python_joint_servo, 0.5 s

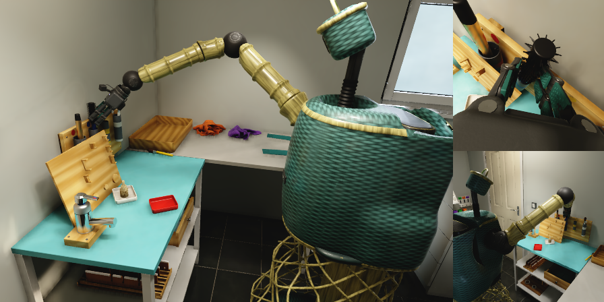R joints 133 31 29 83 -47 -21 1, 1007 -265 322, 66 26 -70, 37 -93 0, 36. Torso joints 622. Base. Camera 380 900 731, 3 -91 -40, -100 -7 7
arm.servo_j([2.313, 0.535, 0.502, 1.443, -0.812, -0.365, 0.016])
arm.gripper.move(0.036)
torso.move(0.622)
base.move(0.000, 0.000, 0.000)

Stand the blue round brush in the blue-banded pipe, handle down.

arm.servo_j([2.311, 0.534, 0.500, 1.444, -0.812, -0.360, 0.016])
arm.gripper.move(0.034)
